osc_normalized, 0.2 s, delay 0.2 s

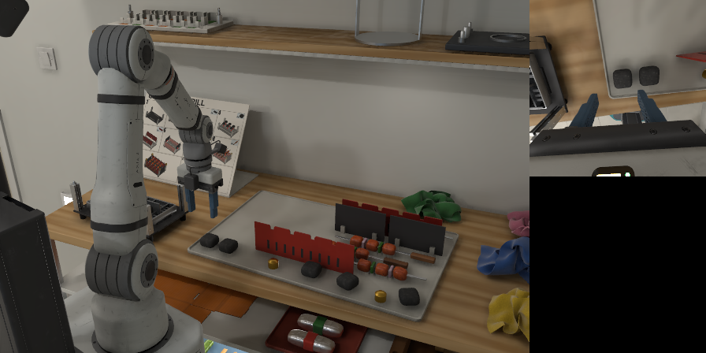R 421 141 972, 1 1 -100, 12 -99 -1, 61. Base. Camera -457 -775 1638, 71 57 -42, 62 -79 -3

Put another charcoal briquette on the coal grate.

[0.048, -0.301, -0.025, -0.003, 0.004, 0.007, -0.12, 0.000, 0.000, 0.000]
